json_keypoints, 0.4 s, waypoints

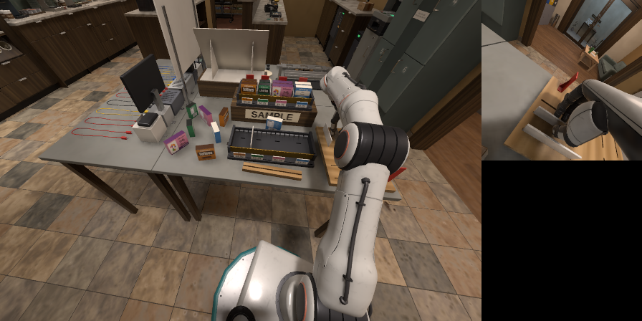R 786 -2 38, -1 1 -100, 28 -96 -1, 15, tips 21 48 177, 33 85 178, 9 84 178, -14 57 94, -30 55 84. Base. Camera 12 188 582, 58 26 -77, 41 -91 0
{"arm": {"points": [786.5, -3.1, 158.0, 780.6, 14.5, 38.1, 790.6, -19.0, 37.8], "thumb": [20.8, 48.3, 177.2], "index": [33.4, 84.7, 178.4], "middle": [8.9, 84.4, 178.0], "ring": [-14.1, 57.2, 93.7], "little": [-30.1, 55.2, 84.4]}, "base": [0.0, 0.0, 0.000]}

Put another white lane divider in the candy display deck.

{"arm": {"points": [786.7, -3.2, 158.3, 783.0, 7.3, 38.4, 788.7, -11.9, 38.2], "thumb": [20.9, 60.1, 177.3], "index": [33.5, 73.4, 178.6], "middle": [8.9, 75.8, 178.1], "ring": [-14.2, 57.4, 94.1], "little": [-29.7, 55.1, 84.3]}}
